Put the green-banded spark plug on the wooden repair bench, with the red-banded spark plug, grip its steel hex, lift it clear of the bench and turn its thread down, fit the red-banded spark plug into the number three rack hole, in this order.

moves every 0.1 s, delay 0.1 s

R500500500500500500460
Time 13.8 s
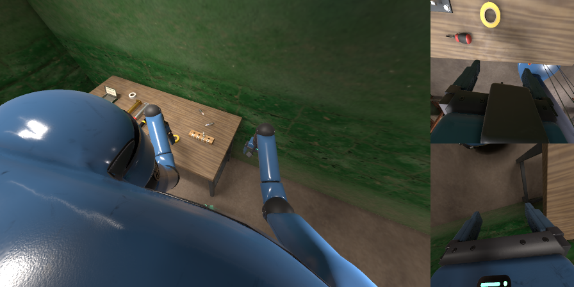C558 R554688344500600500414500551094e554638265 L426688371500600500586500449094e451648298

R499502496500502502460
R497505490500506505460
R496509483500509508500
R495512478499512510500
R495512476499513512463
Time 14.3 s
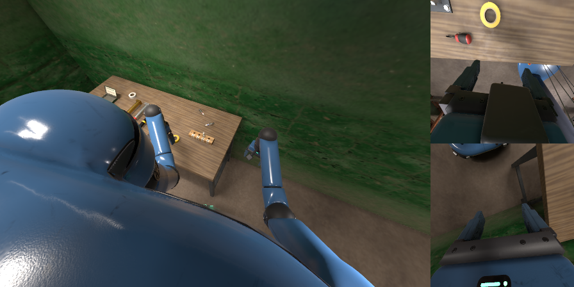C558 R553691339491600500420493560074e555640261 L426688371500600500586500449094e451648298

R495512477500514513500
R496511479500514512500
R496510480499514512500
R496509482499514513500
R497508483499514512500
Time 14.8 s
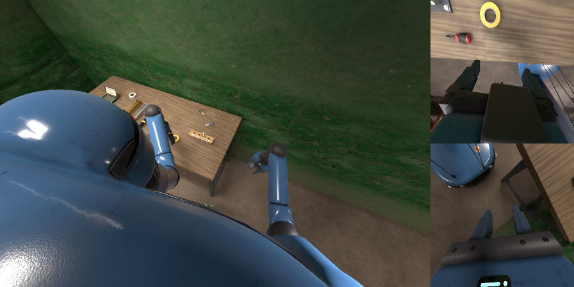C558 R551697327469595504442478579045e558647247 L426688372500600500586500449094e451648298

R498506483499513512500
R499506484500513512500
R500505486500514512500
R501504487499514512500
R503503488499514512500
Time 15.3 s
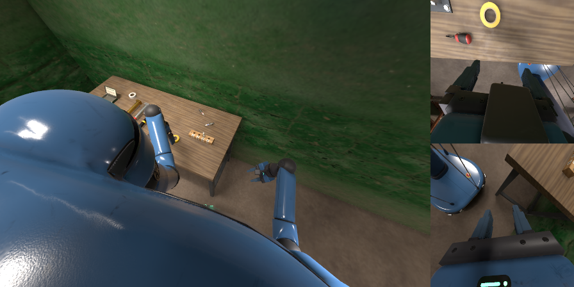C558 R550700319450586514471468590045e559651234 L426688372500600500586500449094e451648298

R504503489500514512500
R505503489500514512500
R507502490500514512500
R509501491500514512500
R510500491499513512500
